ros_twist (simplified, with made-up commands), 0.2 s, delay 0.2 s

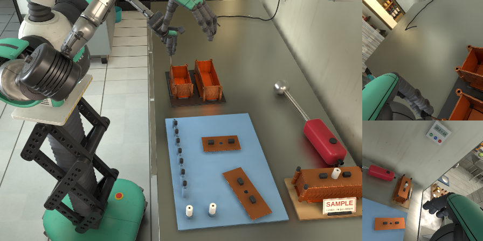R 480 -131 578, 0 0 -100, 100 0 0, 96, tips 15 -12 123, 21 106 124, 4 106 125, -13 107 122, -28 104 102. L 321 440 152, 1 0 -100, -21 -98 0, 2, tips 15 -37 124, 24 -51 126, 5 -57 125, -10 -43 56, -22 -42 51. Base. Camera 596 -900 990, -12 72 -68, 98 18 1

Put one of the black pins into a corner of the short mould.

right_twist: {linear: {x: 0.000, y: 0.000, z: 0.000}, angular: {x: 0.00, y: 0.00, z: 0.00}}
right_gripper: {position: 0.096}
right_thumb: {thumb_x: 0.000, thumb_y: 0.000, thumb_z: 0.000}
right_index: {index_x: 0.000, index_y: 0.000, index_z: 0.000}
right_middle: {middle_x: 0.000, middle_y: 0.000, middle_z: 0.000}
right_ring: {ring_x: 0.000, ring_y: 0.000, ring_z: 0.000}
right_little: {little_x: 0.000, little_y: 0.000, little_z: 0.000}
left_twist: {linear: {x: 0.001, y: 0.000, z: -0.071}, angular: {x: 0.00, y: 0.00, z: 0.00}}
left_gripper: {position: 0.000}
left_thumb: {thumb_x: 0.000, thumb_y: 0.000, thumb_z: 0.000}
left_index: {index_x: 0.000, index_y: 0.000, index_z: 0.000}
left_middle: {middle_x: 0.000, middle_y: 0.000, middle_z: 0.000}
left_ring: {ring_x: 0.000, ring_y: 0.000, ring_z: 0.000}
left_little: {little_x: 0.000, little_y: 0.000, little_z: 0.000}
cmd_vel: {linear: {x: 0.000, y: 0.000}, angular: {z: 0.00}}
